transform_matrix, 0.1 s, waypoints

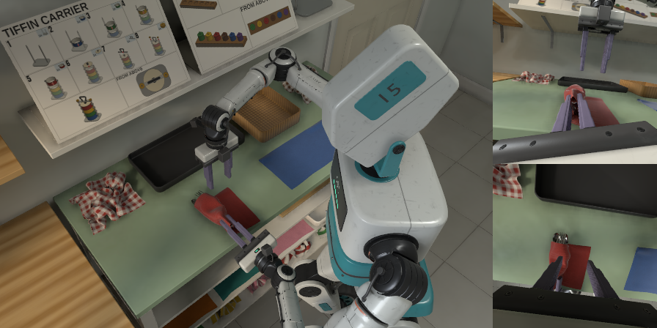R 463 -213 893, 0 0 -100, -74 -67 0, 61. L 435 -106 814, 67 -74 0, -72 -65 26, 14. Base. Camera 360 675 1942, 1 -67 -74, -100 -2 0
right matrix: 0.672 -0.741 -0.001 0.463 -0.741 -0.672 0.001 -0.213 -0.001 0.000 -1.000 0.893; gripper: 0.061
left matrix: 0.192 -0.719 0.668 0.435 0.171 -0.646 -0.744 -0.106 0.966 0.257 -0.001 0.814; gripper: 0.014
base: 0.000 0.000 0.000

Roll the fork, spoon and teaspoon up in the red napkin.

left matrix: 0.023 -0.743 0.668 0.435 0.020 -0.668 -0.744 -0.106 1.000 0.031 0.000 0.810; gripper: 0.005
base: 0.000 0.000 0.001
